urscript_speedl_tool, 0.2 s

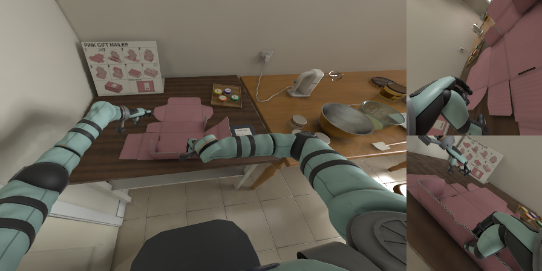R -48 535 306, -26 96 -9, -20 3 98, 0, tips 14 27 103, 17 36 102, 4 36 103. L -285 525 495, 6 96 28, -73 23 -64, 29, tips 13 -10 91, 13 -68 92, 5 -36 62. Base. Head -11 43. Camera 579, 2 79 61, 100 -3 0

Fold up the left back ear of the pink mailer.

speedl(in_tool([0.001, 0.005, 0.000, -0.01, 0.00, -0.05]), a=5) # right
rq_move(255) # right
set_thumb([0.000, 0.000, 0.000]) # right
set_index([0.000, 0.000, 0.000]) # right
set_middle([0.000, 0.000, 0.000]) # right
speedl(in_tool([-0.005, 0.036, 0.022, -0.04, 0.01, 0.04]), a=5) # left
rq_move(163) # left
set_thumb([0.000, 0.000, 0.000]) # left
set_index([0.000, 0.000, 0.000]) # left
set_middle([0.000, 0.000, 0.000]) # left
set_base([0.000, 0.000, 0.00])
set_head([0.00, 0.00])
